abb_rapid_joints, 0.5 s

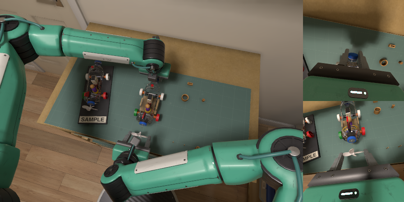R joints 87 -15 -119 117 -146 89 -57, 360 175 72, 65 25 -71, 36 -93 0, 63. L joints 83 49 -99 103 -109 75 -101, 603 267 71, 16 6 -98, 35 -94 0, 29. Torso joints 703. Base. Camera 306 61 700, 29 24 -93, 58 -82 -3
T_ROB_R: MoveAbsJ [86.8,-15.2,-118.7,116.6,-146.0,89.5,-56.6], vmax, fine, tool0;
T_ROB_R: g_MoveTo 63.4;
T_ROB_L: MoveAbsJ [82.6,48.8,-98.9,103.1,-108.5,75.0,-101.4], vmax, fine, tool0;
T_ROB_L: g_MoveTo 29.1;
Set_torso [703.2];
Set_base [0.0,0.0,0.0];

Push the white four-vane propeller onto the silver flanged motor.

T_ROB_R: MoveAbsJ [87.2,-14.7,-118.4,115.7,-145.6,88.3,-57.4], vmax, fine, tool0;
T_ROB_R: g_MoveTo 53.6;
T_ROB_L: MoveAbsJ [82.5,48.8,-98.9,103.1,-108.5,75.0,-101.3], vmax, fine, tool0;
T_ROB_L: g_MoveTo 0.0;
Set_base [0.1,0.0,0.0];
